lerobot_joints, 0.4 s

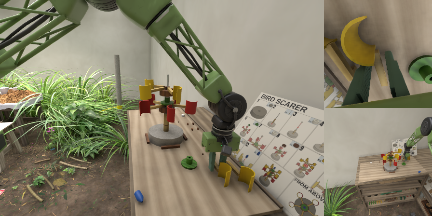R joints 13 52 85 0 43 89, 959 -202 27, 0 0 -100, -98 21 0, 26. Torso joints 591. Base. Camera 616 -593 413, 31 90 -32, 95 -32 3
{"j1.pos": 12.7, "j2.pos": 52.5, "j3.pos": 84.8, "j4.pos": 0.0, "j5.pos": 42.8, "j6.pos": 89.2, "grip.pos": 25, "t1.pos": 591.2, "forward.pos": 0.0, "left.pos": 0.0, "turn_left.pos": 0.0}

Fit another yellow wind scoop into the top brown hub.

{"j1.pos": 12.7, "j2.pos": 52.5, "j3.pos": 84.8, "j4.pos": 0.0, "j5.pos": 42.7, "j6.pos": 89.2, "grip.pos": 0, "t1.pos": 591.2, "forward.pos": 0.0, "left.pos": -0.1, "turn_left.pos": 0.0}
